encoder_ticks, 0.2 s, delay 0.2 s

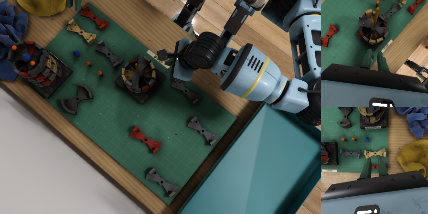R joints 137 69 -90 128 84 -81 -132, 481 -289 161, 42 9 -90, 20 -98 0, 18. L joints 136 43 -90 124 -85 68 22, 452 79 160, 22 -38 -90, -87 -49 0, 18. Torso joints 348. Base. Camera 689 250 1080, -14 -12 -98, -63 77 -1
3608,2838,1020,3504,3008,1131,548,18,3600,2537,1019,3454,1083,2817,2294,18,348,0,0,2048

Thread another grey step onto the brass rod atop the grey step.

3610,2838,1021,3504,3010,1129,547,18,3603,2613,968,3542,978,2824,2506,18,347,0,0,2048
